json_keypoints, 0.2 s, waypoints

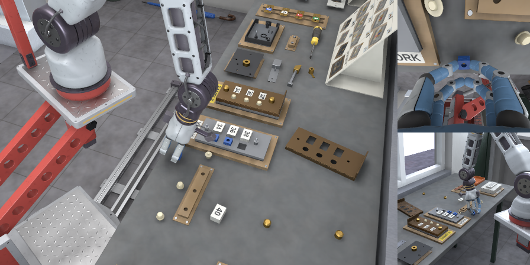R 320 -321 32, -14 27 -95, -88 -47 0, 16, tips 18 -15 147, 18 17 147, -18 7 143, -18 -5 143. Base. Camera -115 -864 830, 49 49 -72, 71 -70 1
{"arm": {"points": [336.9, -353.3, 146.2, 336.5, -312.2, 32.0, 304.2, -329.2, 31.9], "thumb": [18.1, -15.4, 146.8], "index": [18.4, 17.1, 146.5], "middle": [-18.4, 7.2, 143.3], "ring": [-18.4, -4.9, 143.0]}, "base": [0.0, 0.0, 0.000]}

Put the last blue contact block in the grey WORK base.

{"arm": {"points": [377.9, -374.5, 171.6, 358.4, -341.4, 57.4, 343.7, -357.7, 57.3], "thumb": [18.1, -2.1, 141.7], "index": [18.4, -0.5, 139.7], "middle": [-18.4, 0.3, 140.3], "ring": [-18.4, 2.4, 139.6]}, "base": [-0.1, 0.0, 0.000]}
